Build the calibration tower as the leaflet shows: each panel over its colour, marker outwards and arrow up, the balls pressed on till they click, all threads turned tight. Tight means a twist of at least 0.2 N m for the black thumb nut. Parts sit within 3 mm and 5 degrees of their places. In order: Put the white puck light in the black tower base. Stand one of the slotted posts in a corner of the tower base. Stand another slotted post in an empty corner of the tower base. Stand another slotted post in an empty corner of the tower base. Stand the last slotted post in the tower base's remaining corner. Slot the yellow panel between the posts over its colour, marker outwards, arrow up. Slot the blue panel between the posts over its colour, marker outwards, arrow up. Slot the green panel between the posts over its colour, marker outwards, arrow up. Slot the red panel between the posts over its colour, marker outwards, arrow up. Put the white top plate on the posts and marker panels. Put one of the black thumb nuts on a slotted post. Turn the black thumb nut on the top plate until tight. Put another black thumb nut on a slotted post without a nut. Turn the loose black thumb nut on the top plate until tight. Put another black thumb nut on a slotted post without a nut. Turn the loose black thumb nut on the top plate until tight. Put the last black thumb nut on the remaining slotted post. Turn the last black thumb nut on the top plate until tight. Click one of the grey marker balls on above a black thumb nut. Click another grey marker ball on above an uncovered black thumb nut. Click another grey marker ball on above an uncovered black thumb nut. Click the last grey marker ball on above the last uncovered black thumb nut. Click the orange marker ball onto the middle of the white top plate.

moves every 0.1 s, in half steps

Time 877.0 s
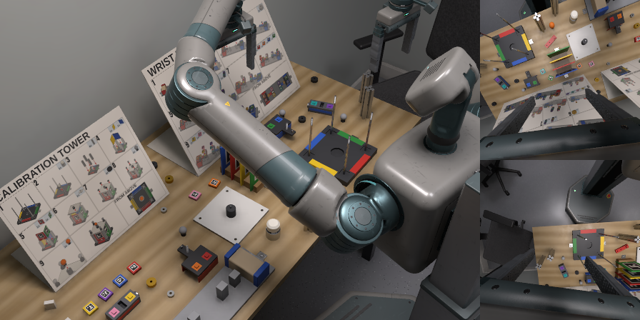C546 R602748588500600500422500437128e685695598 L488744568500600500422500437128e471691486

R501498497 L501498497
B495503502
B484509508
B471515515
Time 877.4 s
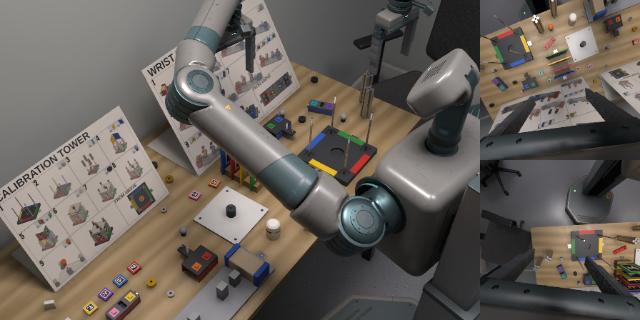C546 R601749586500600499423499437128e684695596 L488745565500600499423499436128e471691481

L499492484 B463519519
B464518519
B474514514
B489506506
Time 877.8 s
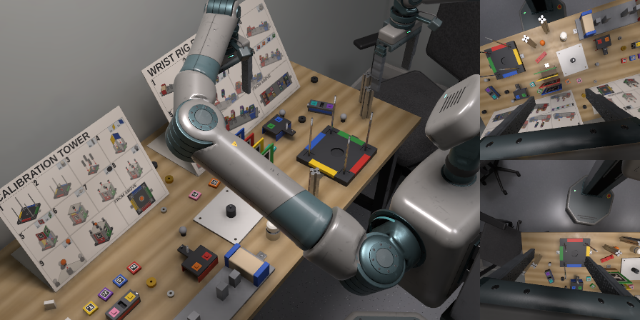C546 R598747566500600501426501432128e680695583 L486743539500600501426500432128e474691458

R497508515
hold
hold
hold
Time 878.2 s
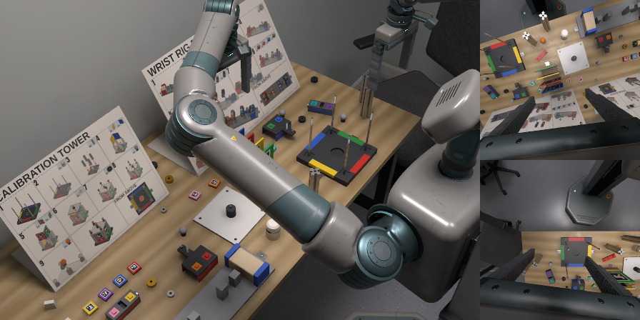C546 R598749569500600499426500432128e680695584 L486745542500600499426499432128e474691458

hold
hold
hold
hold
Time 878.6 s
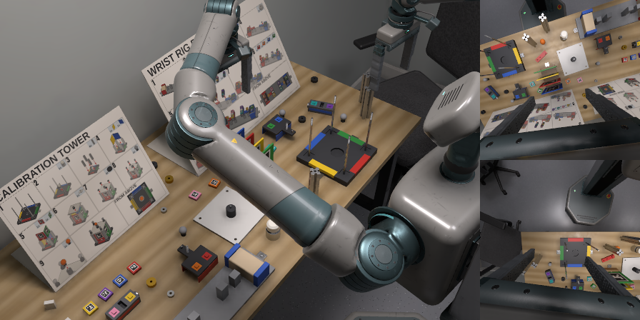C546 R598748568500600500426500432128e680695583 L486744541500600500426500432128e474691458

hold
hold
hold
hold
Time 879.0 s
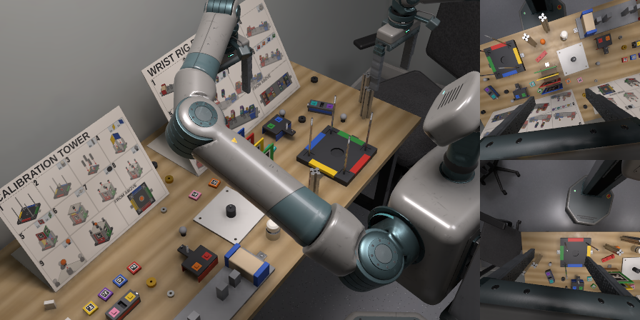C546 R598748568500600500426500432128e680695583 L486744541500600500426500432128e474691458

R481508479500496500500
R461518461500490500488
R436530435500484500500
R417538419500480500478e397466510
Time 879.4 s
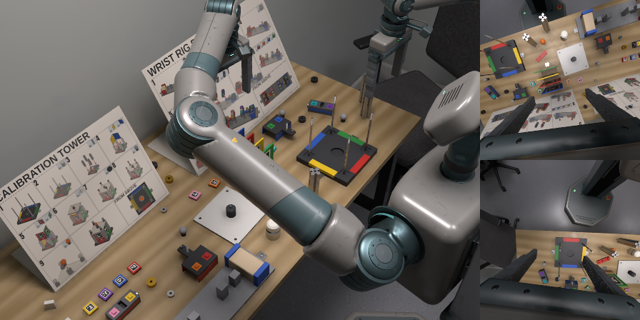C546 R591752561500600500430500428101e674693584 L486744541500600500426500432128e474691458

R409544408500478500500e380464508
R405546405500476500479e368466504
R405548405498476501500e360474499
R405548405499476503487
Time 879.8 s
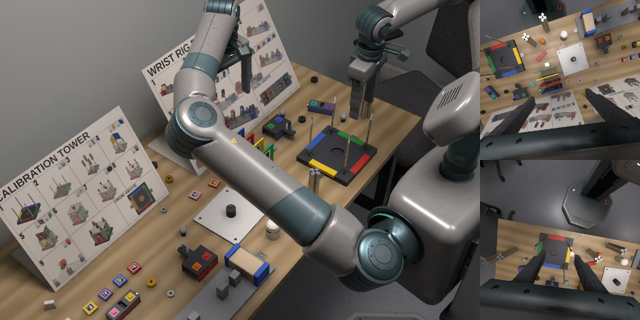C546 R577759548501600500439501420073e652686585 L486744541500600500426500432128e474691458

R404548403499476503500
R404548403499476503500
R404548403498476501500e348498474
R404548403498476501500
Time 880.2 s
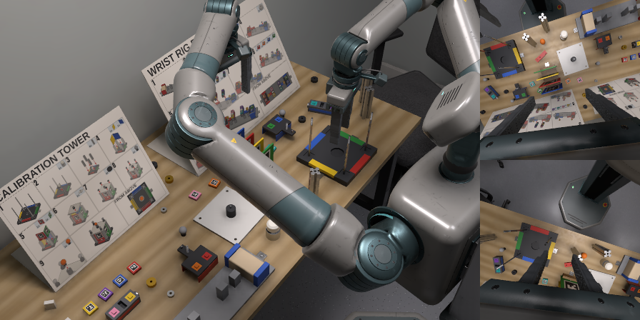C546 R561767532501600500451501413060e627684582 L486744541500600500426500432128e474691458

R404548403498476501500
R402548404499476503500
R403548406499476503500
R403548406499476503500e365528440
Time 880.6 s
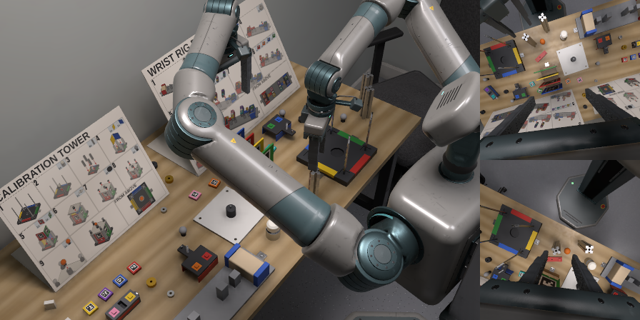C546 R542776515501600500465501406060e602686574 L485744541500600500426500432128e474691458

R405550405499476503500e371530434
R406550407499476503500
R406552407499476503500
R408554410499476503500
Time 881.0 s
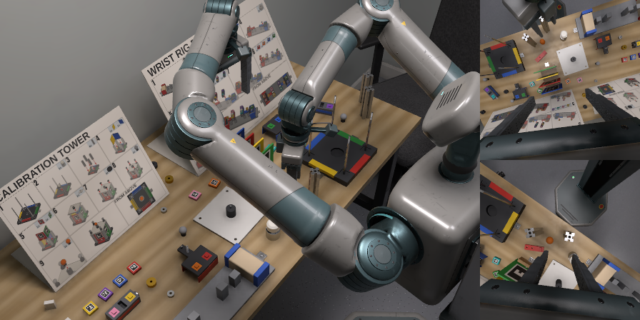C546 R526785499501600500479500402060e580691562 L485744541500600500426500432128e474691458

R416556420499478503500
R430556432499482503500e420550438
R453554456501488502500
R478548478
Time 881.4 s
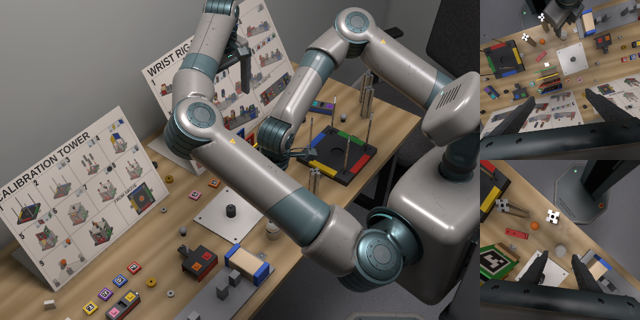C546 R515795488501600500489500401060e566700552 L485744541500600500426500432128e474690458

R494538494
R500526500
R503516501499500503500
R503508501
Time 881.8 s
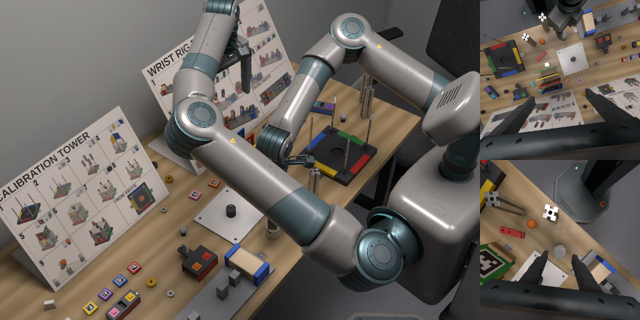C546 R515800488501600500489500401060e563703551 L485744541500600500426500432128e474690458

R503504501
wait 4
R502498499
hold
R503496498
hold
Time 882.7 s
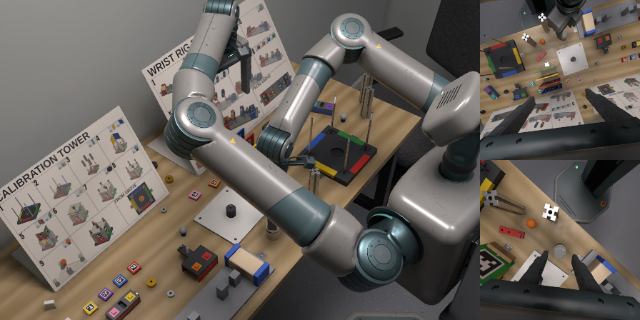C546 R515800488500600500489500401060e563703551 L485744541500600500426500432128e474691458

hold
hold
R503522501
R504546502
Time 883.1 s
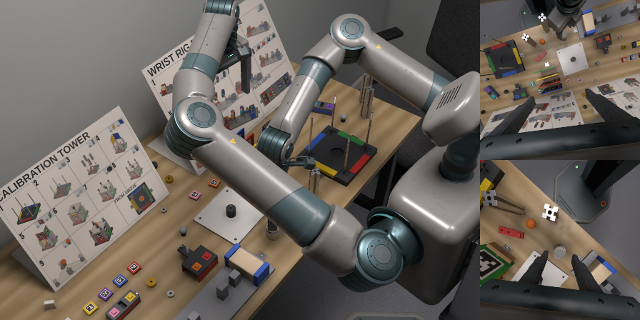C546 R515802488500600500489500401060e563704551 L485744541500600500426500432128e474691458

R504566502
R503568501e484544500
R503558501e487534498
R504542500
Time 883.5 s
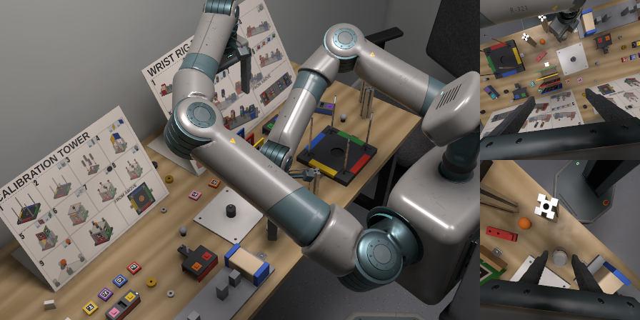C546 R515813488500600500489500401060e561710551 L485745541500600500426500432128e474691458

R503526501
hold
R503506501
hold
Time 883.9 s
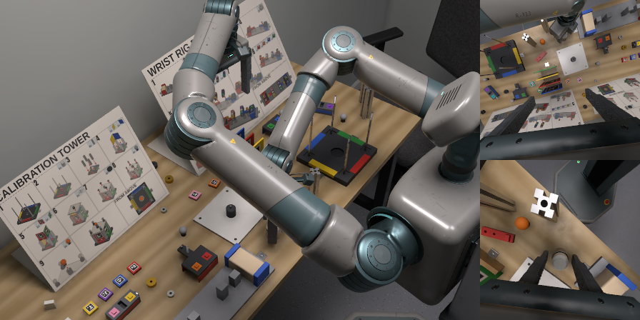C546 R515815488500600500489500401060e560712551 L485744541500600500426500432128e474691458

hold
hold
R502498499500500500460
R502498499500500500460
R502498499500500500460
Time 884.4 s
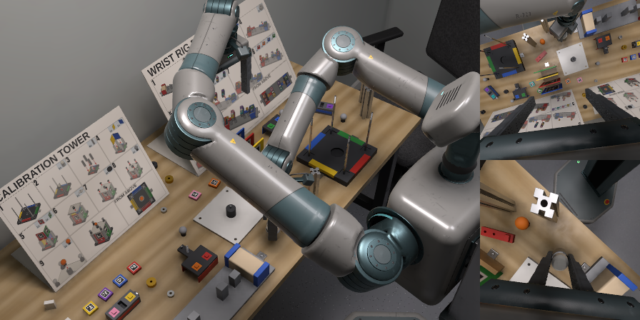C546 R515815488500600500489500401039e560712551 L485744541500600500426500432128e474691458

R503498501500500500490
R503498501500500500490
R503498501500500500490
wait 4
R504472500
R504442502
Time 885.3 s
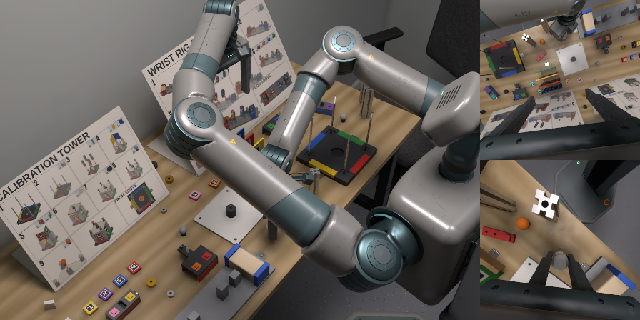C546 R515813489500600500489500401039e560712551 L485745541500600500426500432128e474691458

R507408512500506500500
R510390524500512500500e541436522
R517386548500516500500e557430534
R523392570500518500500
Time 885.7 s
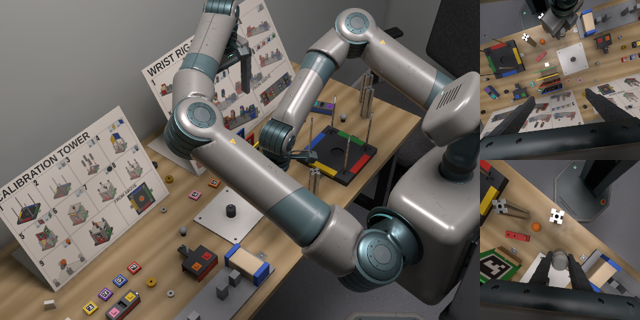C546 R516798492500600500484500401039e567702554 L485744541500600500426500432128e474690458

R529406589500520500500
R535422603500520500500
R539438614500520500500
R544452618500520500500
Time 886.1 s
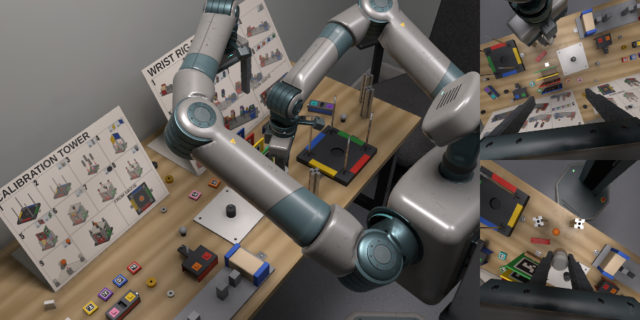C546 R522783511499600500471500404039e581694565 L485745541500600500426500432128e474691458

R555468618500520500500e598490568
R564482618502520499500e600494564
R576494613502520499500e604502562
R583506606501520497500e605512561
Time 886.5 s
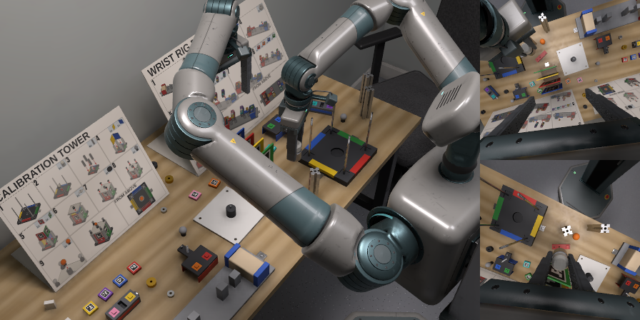C546 R532781531499600500460500408039e599693576 L485744541500600500426500432128e474691458

R590518598499520498500e609518559
R594528593500520500500
R597536587502520499500
R600542583502520499500
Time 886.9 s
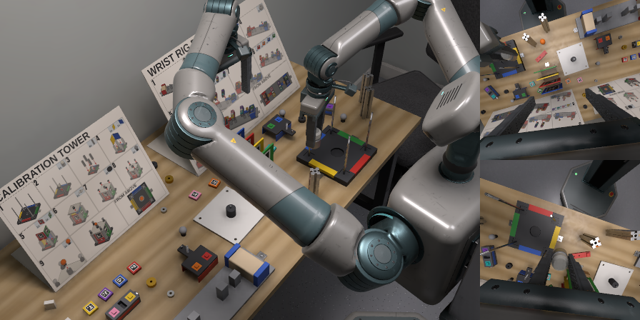C546 R548786547499600500450499414039e618696586 L486744541500600500426500432128e474691458

R599546578502520499500e608536538
R597552575502520499500e608540534
R587554565502518499500e592540527
R573556552499516498500e575542521
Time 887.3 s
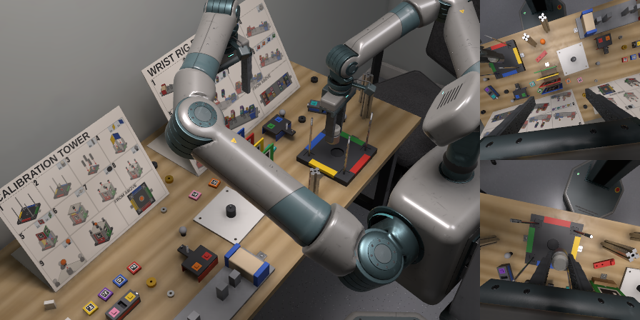C546 R564795560499600500440500420039e637702592 L486744541500600500426500432128e474691458

R545554534
R524548516502506499500
R508536505502502499500
R502526499
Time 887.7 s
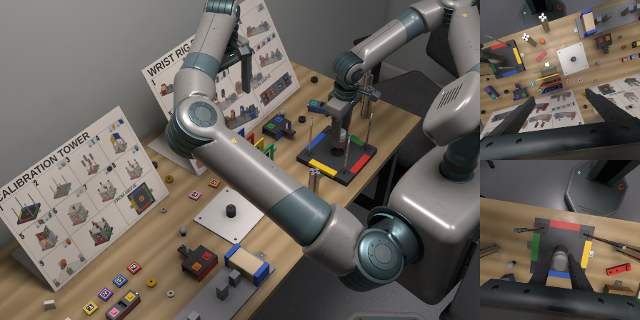C546 R568802563500600500437500422039e642708594 L486744541500600500426500432128e474691458

R501514497
R501508497
hold
hold
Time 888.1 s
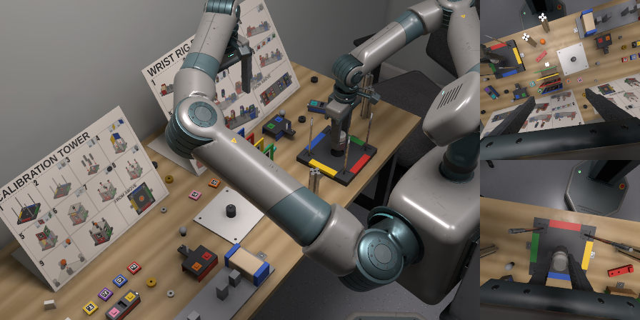C546 R568805563500600500437500422039e642709595 L486744541500600500426500432128e474691458

R501500497
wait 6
R498498497
hold
hold
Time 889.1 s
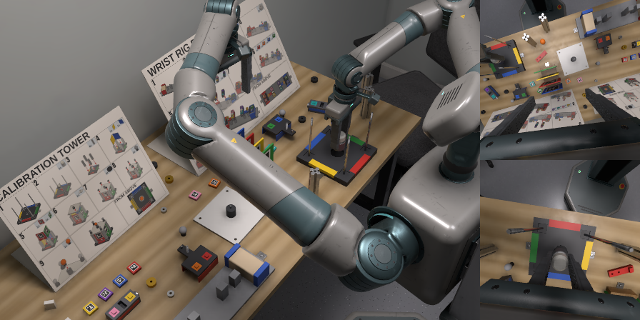C546 R568805563500600500437500422039e641709595 L486744541500600500426500432128e474691458

hold
hold
R500510496
R499520494
R501524495
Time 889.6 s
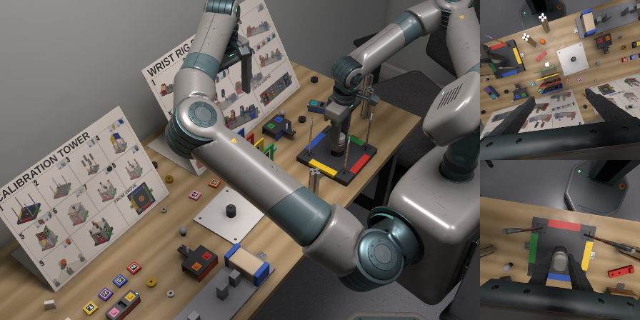C546 R568806563500600500437500422039e640710595 L486744541500600500426500432128e474691458

R501518497
R501516497
R501514497
R501514497
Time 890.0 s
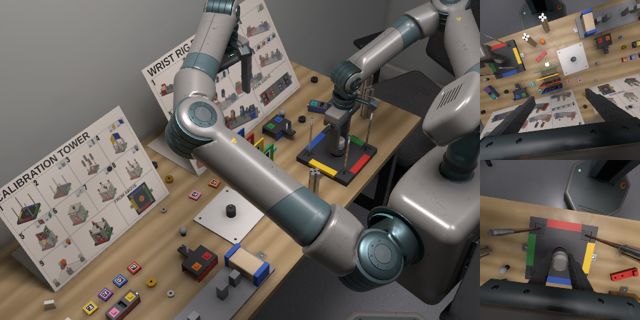C546 R568810562500600500437500422039e640712595 L486744541500600500426500432128e474691458

R501514497501500502500
R501512497
R501510497
hold
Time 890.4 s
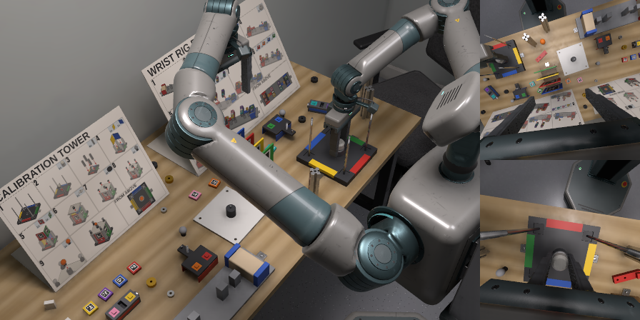C546 R568812562500600500437500422039e639714596 L486744541500600500426500432128e474691458

hold
hold
R499500498500500500513
R499498498
hold
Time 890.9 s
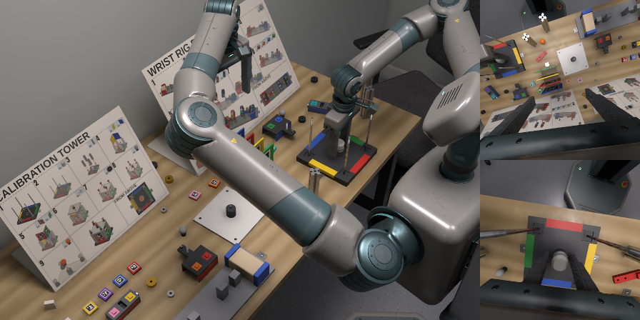C546 R567813562500600500437500422052e639714596 L486745541500600500426500432128e474691458

hold
R502496499
hold
hold
R501498497
